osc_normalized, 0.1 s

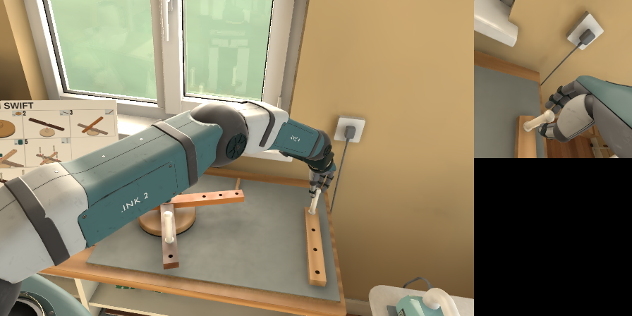R 797 -256 118, 0 0 -100, 94 -34 0, 28, tips 15 25 124, 24 68 126, 7 69 125. Base. Camera -17 -309 706, 79 30 -54, 40 -91 7

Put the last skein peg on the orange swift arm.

[0.000, 0.000, -0.040, 0.008, 0.000, -0.006, 0.52, 0.000, 0.007, -0.003, -0.004, -0.006, -0.003, 0.000, -0.007, -0.003, 0.000, 0.000, 0.000]
